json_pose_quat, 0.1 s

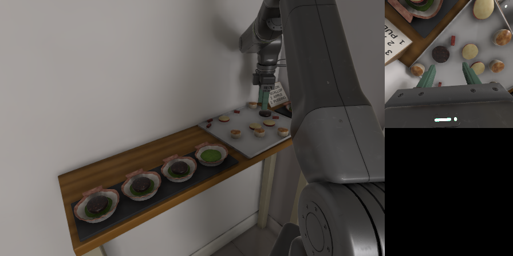R 405 -552 65, 0 1 -100, -53 85 1, 60. Base. Camera 104 265 443, 54 -68 -49, -80 -60 -6
{"arm": {"position": [0.405, -0.552, 0.065], "rotation": [0.003, -0.278, 0.961, 0.004], "gripper": 0.060}, "base": [0.000, 0.000, 0.000]}

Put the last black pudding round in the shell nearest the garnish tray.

{"arm": {"position": [0.402, -0.576, 0.059], "rotation": [-0.001, -0.324, 0.946, 0.002]}}
